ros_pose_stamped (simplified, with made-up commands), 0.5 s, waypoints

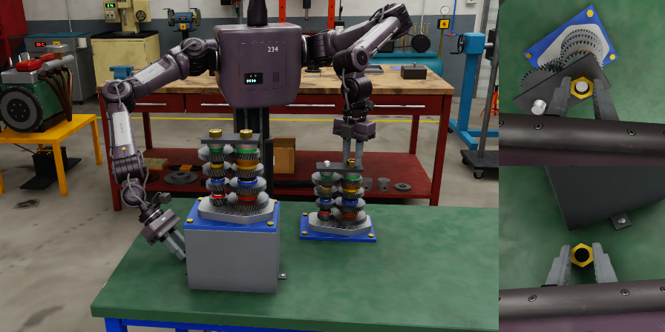R 567 -321 18, 39 59 -70, 84 -54 0, 26. L 514 177 226, 0 0 -100, 81 59 0, 26. Base. Camera 1747 -345 719, -92 16 -36, 18 98 -2
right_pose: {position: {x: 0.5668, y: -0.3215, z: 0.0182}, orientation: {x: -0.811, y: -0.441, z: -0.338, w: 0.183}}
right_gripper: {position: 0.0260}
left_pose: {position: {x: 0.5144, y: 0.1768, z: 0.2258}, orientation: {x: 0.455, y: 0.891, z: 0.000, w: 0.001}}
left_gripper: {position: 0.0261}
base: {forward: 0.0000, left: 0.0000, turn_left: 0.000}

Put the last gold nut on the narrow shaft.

right_pose: {position: {x: 0.5668, y: -0.3211, z: 0.0182}, orientation: {x: -0.811, y: -0.441, z: -0.338, w: 0.182}}
right_gripper: {position: 0.0000}
left_pose: {position: {x: 0.5148, y: 0.1775, z: 0.2252}, orientation: {x: 0.867, y: 0.499, z: -0.001, w: 0.000}}
left_gripper: {position: 0.0001}
base: {forward: 0.0000, left: 0.0002, turn_left: 0.000}
